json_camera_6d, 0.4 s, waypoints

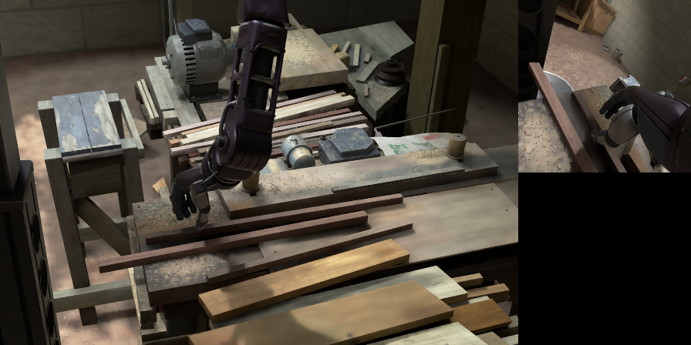R -110 75 1228, -8 85 52, -68 -43 60, 28, tips 13 19 104, 18 60 105, 3 60 105, -10 60 102, -23 62 92. Camera 1506, 2 -85 -53
{"arm": {"position": [-0.110, 0.075, 1.228], "rotation": [-0.733, 0.299, -0.611, -0.675, -0.431, 0.598], "gripper": 0.028, "thumb": [0.013, 0.019, 0.104], "index": [0.018, 0.060, 0.105], "middle": [0.003, 0.060, 0.105], "ring": [-0.010, 0.060, 0.102], "little": [-0.023, 0.062, 0.092]}}

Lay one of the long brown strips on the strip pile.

{"arm": {"position": [-0.111, 0.090, 1.237], "rotation": [-0.733, 0.299, -0.611, -0.675, -0.431, 0.599], "gripper": 0.028, "thumb": [0.013, 0.019, 0.104], "index": [0.018, 0.060, 0.105], "middle": [0.003, 0.061, 0.105], "ring": [-0.010, 0.060, 0.102], "little": [-0.023, 0.062, 0.092]}}
